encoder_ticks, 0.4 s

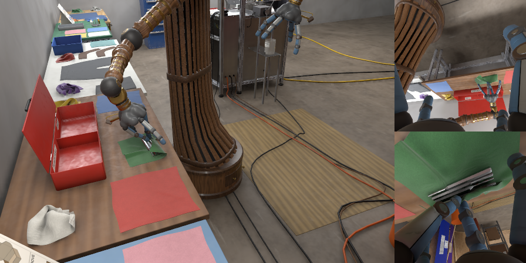R joints -59 -56 97 64 80 -89 -136, 191 -853 917, 26 32 -91, 18 91 37, 0, tips 0 -10 183, 116 0 177, 2 4 181, -116 0 177. L joints -1 84 -82 79 101 -89 -111, 561 -263 1240, -29 -18 -94, 94 -22 -25, 195, tips 0 110 179, 146 0 157, 0 -110 179, -146 0 157. Torso joints 532. Base. Camera 984 -1693 1599, -46 73 -51, 86 51 -3
1379,1408,3148,2775,2958,1040,505,0,0,-10,183,116,0,177,2,4,181,-116,0,177,2035,2999,1117,2952,3192,1038,787,195,0,110,179,146,0,157,0,-110,179,-146,0,157,532,0,0,2048

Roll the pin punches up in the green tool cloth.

1358,1409,3163,2715,2972,1038,594,0,0,14,170,116,0,176,0,-22,166,-116,0,177,2035,2999,1117,2952,3192,1038,787,195,0,110,179,146,0,158,0,-110,179,-146,0,157,532,0,0,2048
